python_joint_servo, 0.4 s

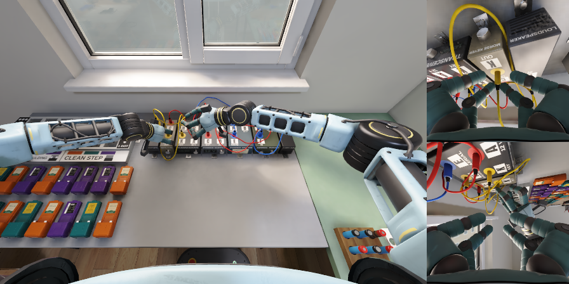R joints 74 27 -93 86 100 -21 -117, 554 91 187, 30 82 -50, -94 34 0, 33, tips 19 -24 109, 19 25 109, -19 17 131, -19 -17 131. L joints 86 52 -115 99 53 -37 -40, 576 209 86, 54 -18 -82, 34 94 2, 32, tips 19 24 109, 19 -24 109, -19 -12 133, -19 11 132. Torso joints 724. Base. Head 0 53. Camera 127 1 635, 60 0 -80, 0 -100 0
right.servo_j([1.299, 0.467, -1.623, 1.497, 1.746, -0.364, -2.035])
right.gripper.move(0.033)
right.move_thumb(0.019, -0.024, 0.109)
right.move_index(0.019, 0.025, 0.109)
right.move_middle(-0.019, 0.017, 0.131)
right.move_ring(-0.019, -0.017, 0.131)
left.servo_j([1.507, 0.903, -2.001, 1.730, 0.919, -0.637, -0.705])
left.gripper.move(0.032)
left.move_thumb(0.019, 0.024, 0.109)
left.move_index(0.019, -0.024, 0.109)
left.move_middle(-0.019, -0.012, 0.133)
left.move_ring(-0.019, 0.011, 0.132)
torso.move(0.724)
base.move(0.000, 0.000, 0.000)
head.move(0.001, 0.925)

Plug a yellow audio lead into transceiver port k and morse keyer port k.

right.servo_j([1.301, 0.469, -1.625, 1.501, 1.742, -0.362, -2.030])
right.gripper.move(0.032)
right.move_index(0.019, 0.024, 0.109)
left.servo_j([1.505, 0.899, -2.004, 1.726, 0.923, -0.639, -0.708])
left.move_middle(-0.019, -0.017, 0.131)
left.move_ring(-0.019, 0.017, 0.132)
